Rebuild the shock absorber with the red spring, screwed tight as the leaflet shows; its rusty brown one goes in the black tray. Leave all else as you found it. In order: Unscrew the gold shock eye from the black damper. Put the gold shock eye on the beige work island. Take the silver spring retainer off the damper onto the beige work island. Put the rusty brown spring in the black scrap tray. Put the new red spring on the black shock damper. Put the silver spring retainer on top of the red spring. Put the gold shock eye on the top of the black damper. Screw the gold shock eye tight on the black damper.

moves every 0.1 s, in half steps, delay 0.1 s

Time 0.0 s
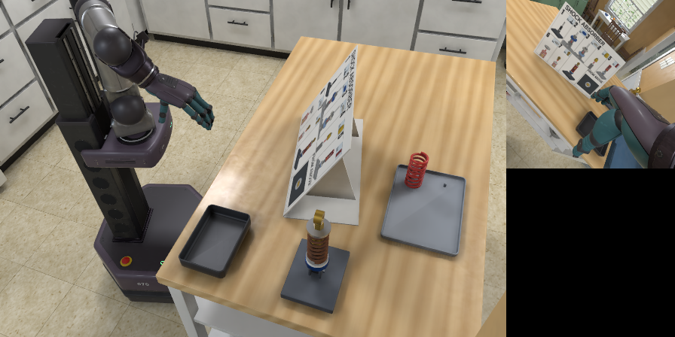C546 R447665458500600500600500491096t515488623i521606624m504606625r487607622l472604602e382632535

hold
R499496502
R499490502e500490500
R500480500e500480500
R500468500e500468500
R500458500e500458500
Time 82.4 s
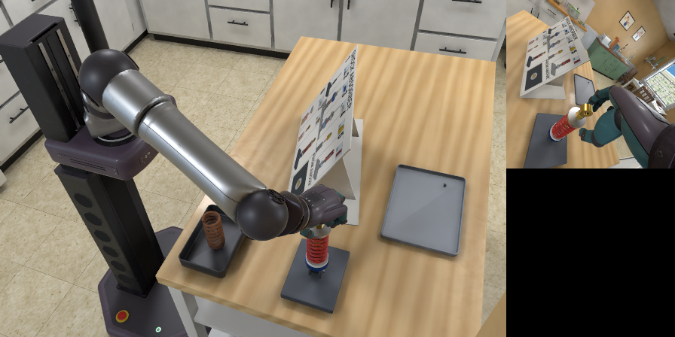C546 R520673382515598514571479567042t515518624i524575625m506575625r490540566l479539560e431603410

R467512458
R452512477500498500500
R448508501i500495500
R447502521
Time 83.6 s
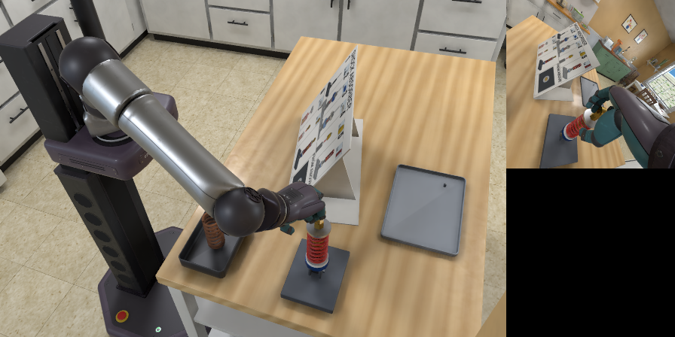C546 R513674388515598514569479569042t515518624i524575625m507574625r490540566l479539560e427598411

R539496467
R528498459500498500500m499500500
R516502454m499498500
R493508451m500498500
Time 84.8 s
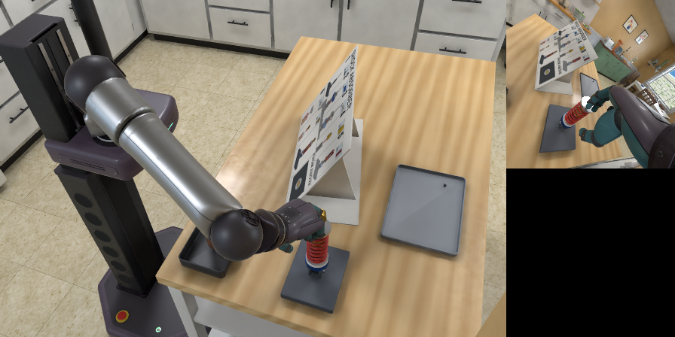C546 R507676379515598514569479570040t515518624i523573626m506574625r490540566l479539560e424600408

R538486561500496500500i500502500
R554486538m501505500
R555490508m500505500
R546494481m500504500
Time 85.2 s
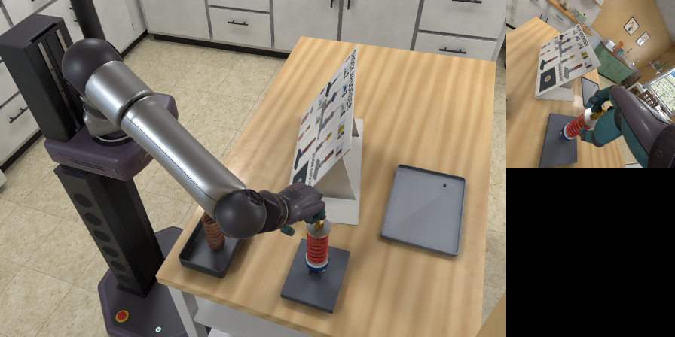C546 R511674387515598515567479571041t515518624i524575626m507574625r490540566l479539560e426598412

R538496469500500500500
R530498460m499500500
R518502455
R496506451500498500500m499498500
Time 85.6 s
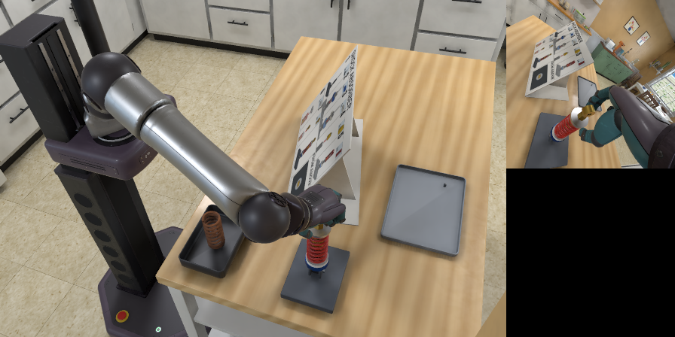C546 R520674382515598515567479571044t515518624i524577626m507578625r490540566l479539560e433606408

R474512453m500498500
R454512474i500496499
R447510499i500495499
R445502517
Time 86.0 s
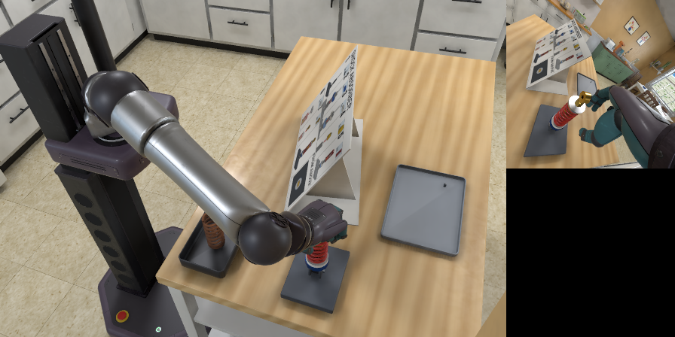C546 R517676375514598515567479572044t515518624i523578626m506576625r490540566l479539560e433610405

R447500527i500497500
R459498539498498499500i501500500
R477496548i500501500
R508490563500496500500i500502500
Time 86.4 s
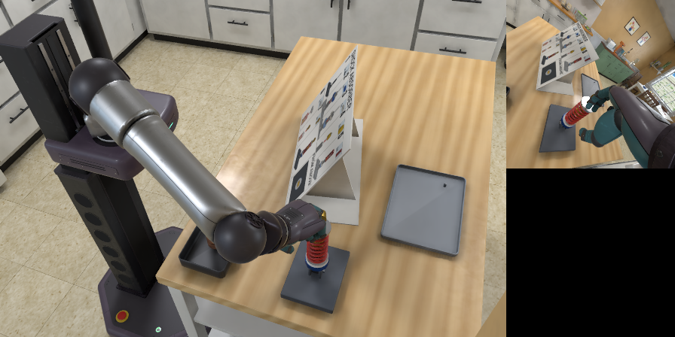C546 R508676378515598515567479571041t515518624i523573625m506574625r490540566l479539560e426603407

R537486563
R554486541500496500500m500504501
R556490510m500505501
R548494482m500504501
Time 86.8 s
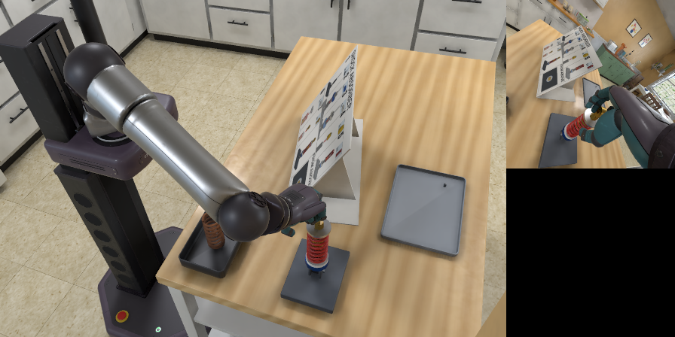C546 R513674387514598515565479573041t515518624i524575625m507574625r490540566l479539560e428600410

R539496470
R530498460500500500500m499500500
R518502455m499498499
R496508451500498500500m500498499
